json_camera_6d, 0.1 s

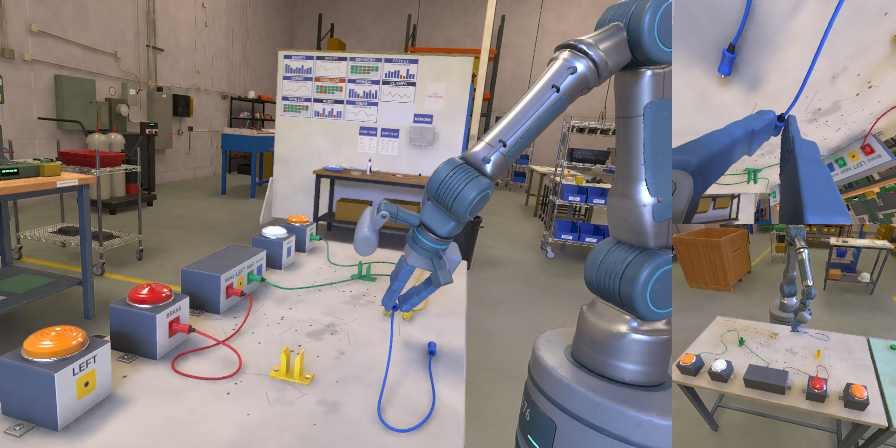R 101 140 807, -35 77 53, -94 -31 -16, 12. Base. Camera 384, 7 -97 -22
{"arm": {"position": [0.101, 0.140, 0.807], "rotation": [-0.039, 0.552, -0.833, -0.938, -0.308, -0.160], "gripper": 0.012}, "base": [0.000, 0.000, 0.000]}

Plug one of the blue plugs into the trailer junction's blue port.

{"arm": {"position": [0.079, 0.125, 0.827], "rotation": [0.112, 0.532, -0.839, -0.913, -0.279, -0.299], "gripper": 0.000}, "base": [0.000, 0.000, 0.000]}
